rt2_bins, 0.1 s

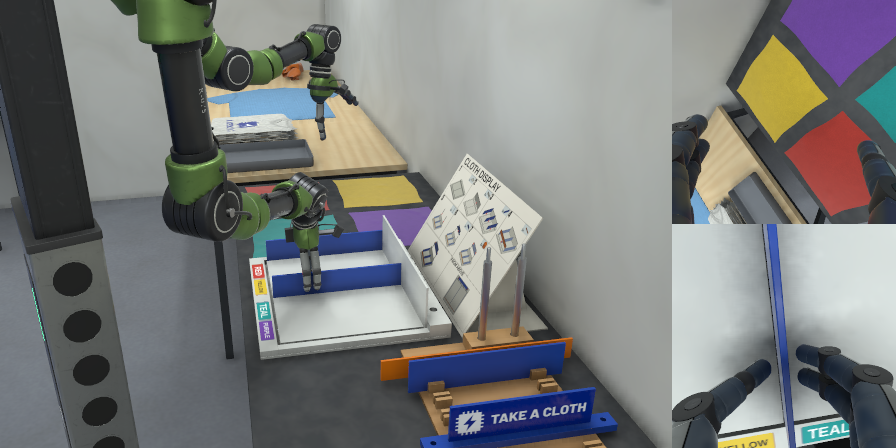R 390 4 56, 0 -13 -99, -33 -94 12, 22, tips 0 -20 146, 12 19 147, -12 19 147. L 714 438 294, 48 15 -87, -82 -27 -50, 126, tips 0 75 145, 12 -74 147, -12 -74 147. Base. Camera -207 -1196 795, 44 80 -41, 87 -49 -2

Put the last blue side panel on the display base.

0 128 127 136 128 128 128 210 128 128 128 128 128 128 128 128 128 128 128 128 128 128 128 0 128 128 128 128 128 128 128 128 128 128 128 128
